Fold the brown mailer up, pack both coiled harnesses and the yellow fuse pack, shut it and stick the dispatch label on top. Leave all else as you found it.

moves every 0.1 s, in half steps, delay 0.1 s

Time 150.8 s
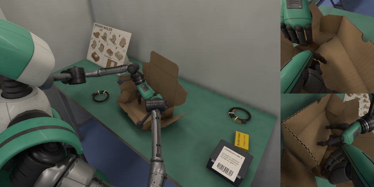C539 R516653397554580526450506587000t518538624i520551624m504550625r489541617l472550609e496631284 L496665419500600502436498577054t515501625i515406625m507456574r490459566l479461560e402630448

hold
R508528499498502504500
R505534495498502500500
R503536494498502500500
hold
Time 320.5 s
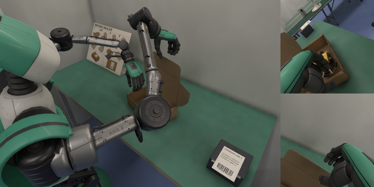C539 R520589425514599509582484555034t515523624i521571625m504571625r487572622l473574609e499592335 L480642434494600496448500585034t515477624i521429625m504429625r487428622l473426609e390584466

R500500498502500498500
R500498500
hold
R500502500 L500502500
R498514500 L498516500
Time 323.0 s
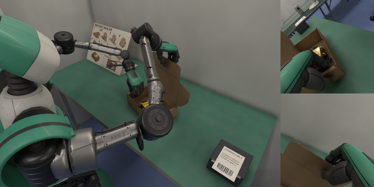C539 R521602425515598510583482554008t515535625i521558625m504557625r487557622l473559609e501599331 L479655434494600496448500586008t515466625i521442626m504443626r487444622l473440609e392589466

Rt500505500i500495500m500495500l500495500 Lt501490497i500504498m500501499r500503499
Rt500501500i500496500m500499500r500496500l500496500 Lt502484494i499507497m500503498r500502499
Rt501508497i500498499m500499499r501498499l500499499 Lt502482494i499508497m500504498r501503499
Rt502515494i499496497m500498498r501497499l501498499 Lt502482494i499509497m500506498
R498502500t502520492i499494496m500496497r501497499
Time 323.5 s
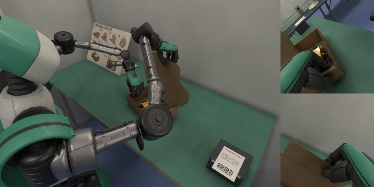C539 R521601425515598510582482554001t515536625i521552625m504553626r487552622l472554610e501599331 L479655434494600496449500586005t515464624i521444625m504444625r487445622l473445609e392589466

R489502495507500489500t502518493l501499500 Lm500505498
R477504487515500476500m500495498r501496498
R474506483520500470500l501498499
R476510485520502470500
R481514488520502468500r500496498e508522465
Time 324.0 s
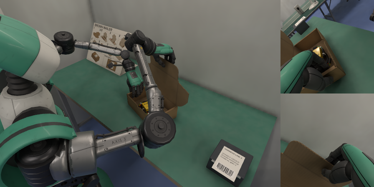C539 R518602423528594518579466552000t515539624i520552624m504552625r488553622l472556610e503603326 L479655434494600496449500586005t515464625i520444625m504444626r488445622l473446609e392589466

R483516490520500468500e508520465
R485518490520500470500
R487520492520502470500
R489524493520502470500
R491526495520502470500
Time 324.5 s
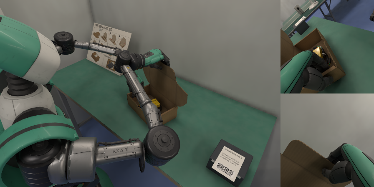C539 R514603421553577535565437543000t515539624i520553624m503553625r487554622l472558610e504608317 L479655434494600497449500586005t515464625i520444625m504444625r488445622l473446609e392589466

R491530495520502470500t502515495i500493498
R493532495520502470500e496524481
R495532495520502470500e496522485
R494532497520502470500e495524489
R494532497520500470500
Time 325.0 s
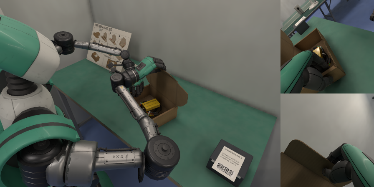C539 R512605419570555546546416531000t515541624i521554625m503554626r487554623l472557610e504614312 L479655434494600497449500586005t515464625i520444625m504444626r488445622l472446609e392589466

R496528498522500470500t502513495i499491496m501493496r501494497
R496528500522500470500
R498528500520500470500
R498528500520500470500e493516507
R496526500519500472500t502511496i500494498m501495498r501496499l501499500
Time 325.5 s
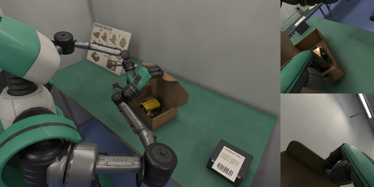C539 R510609418581524553520403513000t515540624i520553625m504553625r487553622l472555609e502620310 L479655434494600496449500586005t515464625i520444625m504444625r488445622l472446609e392589466

R496528498t501504498i500498499m500498499r500499500l501500500
R496532498500500500500t500499500i500501500m500501500r500501500l500501500
R496534500493500509500i500501500l499502500 Lr500502499l501502499
R498534500492500513500
R498534500490500515500t500499500i500499499m500499499r500500499l500502500
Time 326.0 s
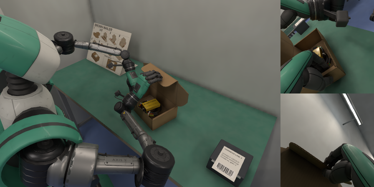C539 R509615417583509554507400505002t515539624i520556625m504556626r486555622l473555609e501623311 L479655434494600496449500586005t515464625i520444625m504444625r488445622l473446609e392589466

R496534498490500517500t500497500i500500499m500500499r500503499l500504500 Lt502486495i500507497m501504498r500501500l501501500
R487522490490500517500t500491500i500506499m500507499r501507499l500510500e501502494 Lt501494498i500503499m500501499l501500500
R476506483490502517500t500487499i500511498m501510498r501511499l500510500e503496492 Lt500501500i500499500m500499500r500499500l500499500
R468492478490502517500t501487499i500510498m501507497r501511499l500509500 Lt500501500i500499500
R465484476490500517500t501494499i500507498m501504496l500507500
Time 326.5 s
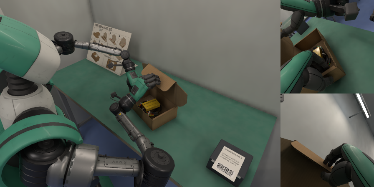C539 R505621415581524553520403513024t515529624i521567625m503569627r487564622l472564609e501624309 L479655434494600496449500586007t515465625i521443626m504444625r487444622l473445609e392589466

R467478474488498519500t500500501m501500497r501503500 Lt500501500i500499500m500499500r500499500l500499500
R473472473487498521500t500503501i500505501m500501499r500502500l500503500 Lt500503500i500496500m500496500r500496500l500496500
R489468477487496525500t500507499i500500501m500499501r500501500 Lt500509499i500490499m500490499r500489500l500489500
R502466480485494528500t500508498i500497501m500498501r500499500e511472479 Lt500512500i500487500m500487500r501490499l499484500
R510464483484492530500m500497501r500499500 Lt500509500r500491499l500490500
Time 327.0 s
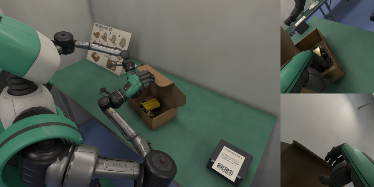C539 R498615408574544551537410524035t515525624i521577625m504574624r488573621l472571609e502623306 L479655434494600496448500586016t515469625i521439625m504439625r487439622l473440609e391589466

R514462484484492532500 Lr500493500l500492500
R516464484484492532500t500492502i500498501l500502500
R514466486487492529500
R507478489492494519500
Rt500497500 Ll500499500
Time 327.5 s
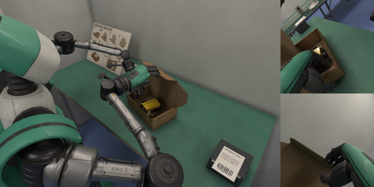C539 R501608404556567548556426538029t515527624i521572625m504571625r488572621l472573609e504615300 L479655434494600496448500586034t515478625i521429626m504429626r488428622l472427609e391589466

R500498500
hold
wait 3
L498498498
hold
L500498500
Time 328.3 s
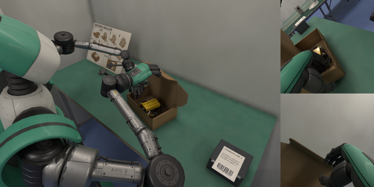C539 R501606403552571547559430541034t515522624i521571626m504571625r488572621l472573609e504614299 L479655434494600496448500586035t515478625i521429626m504429626r488428622l472426609e391589466

hold
hold
R505496491501496508500 L500472500
R512494481500492514500 L500444500
R515492478502492516500 L498428502500498502500e490472499
R513494477502492518500 L495430507498492504500e490472499
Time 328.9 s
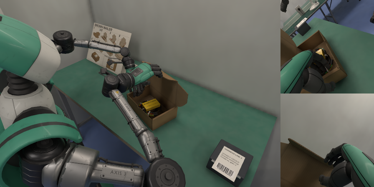C539 R503606402547574549561433543034t515522624i521571626m504571625r488572621l472573609e504614295 L479649434494600496448500586035t515478625i521428626m504429626r488428622l472426609e391587466

R514494480502490518500 L493442523493482505500e480480502
R514494480502490518500 L488458537489472509500e471490505
R514494480502490516500 L485468543486466512500e469492504
R514494480502490516500 L485472543486466512500
R517494478502492518500 L485472541487466511500
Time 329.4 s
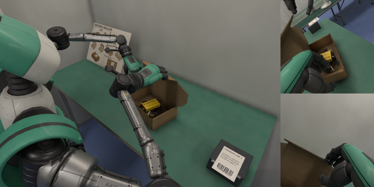C539 R506605397530579553567443547034t515522624i521571626m504571625r488572621l472573609e502611283 L477635440489599488433502574035t515478625i521428626m504429626r488428622l472426609e385582467

R517494478502492518500 L485474541487466511500
R516496480502492518500 L485472541489466511500
R516496480502492518500 L487472541489466511500
R519496478502492518500 L489474539487466509500
R519496476504492519500 L494474538485466506500
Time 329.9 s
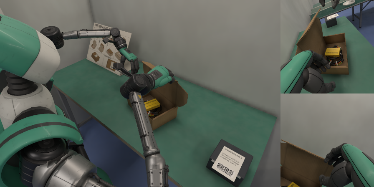C539 R510604391512582556572454552034t515522624i521571626m504571625r488572621l472573609e499608272 L473628450487595472413502550035t515478625i521428626m504429626r488428622l472426609e377582467

R521498476504494519500 L498472534485464504500
R525498477504496519500e488494482 L500472530486464502500e476494499
R527498477504498519500e485484470 L503472529486466500500e474494499
R529500475504498519500 L505472527486466500500e478500499
R533500476506502519500 L505472525486466498500e476502499
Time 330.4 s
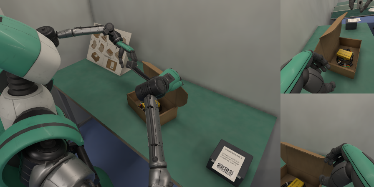C539 R515604386495581558576465555034t515522624i521571626m504571625r488572621l472573609e495606264 L472621458495590456402504519035t515478625i521428626m504429626r488428622l472426609e370582467

R535506476506504519500 L507476523484466496500e476498497
R539508478504506517500 L510478521484464496500e474498497
R541510479504508517500 L512478520486464498500e476500497
R540512483504510517500 L516482516486464498500
R538510486504510517500 L519486512486466496500
